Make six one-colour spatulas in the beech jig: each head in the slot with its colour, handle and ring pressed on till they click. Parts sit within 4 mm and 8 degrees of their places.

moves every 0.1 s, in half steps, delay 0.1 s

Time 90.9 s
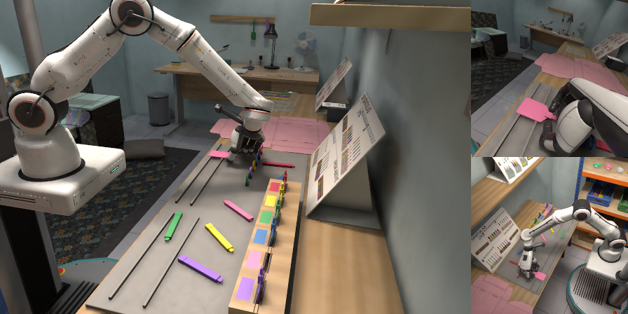C524 R499625521466594509524500597010t524545655i525589657m508562605r486557594l470556584e437503470

Rt500503500i500495500
Ri500495500
Rt500503500i500499500
Rt501504497i501494496m500500498r500500498l500500499
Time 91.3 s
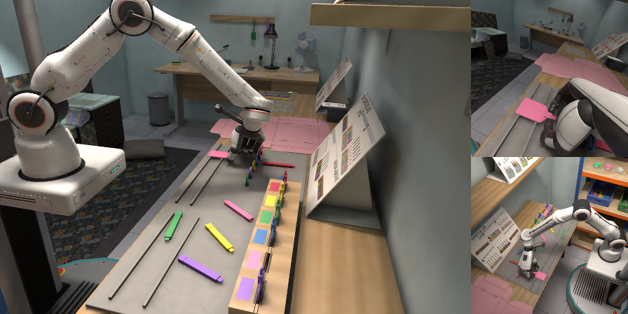C524 R499625521466594508524500597003t524549655i525584658m508562605r486557594l470556584e437503470

Rt501511493i502487492m501500495r500500496l500500496
Rt502517490i503481489r500500496l501500496
Rt502516492i503483491m500500495r500500496l501501496
Rt502516493m500500496r500500496l501501496
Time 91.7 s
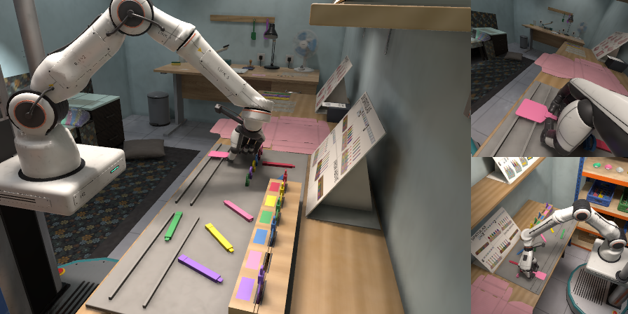C524 R499625521466594508524500597000t524551653i526582656m509562601r486557590l470556581e437503470

Rm500500496r500500496
Rm500500496r500501496l500501497
Rm500500496r500501496l500501497
Ri503483491m500500496r499501496l500501497
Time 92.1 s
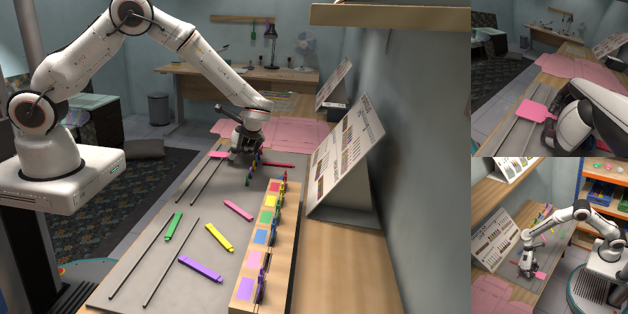C524 R499625521466594508524500597000t524551653i526582656m509562595r486557585l470557576e437503470

Rm500500496r499501496l500501497
R499494499
R499488499m500501497r500502498l500501498
R499480499
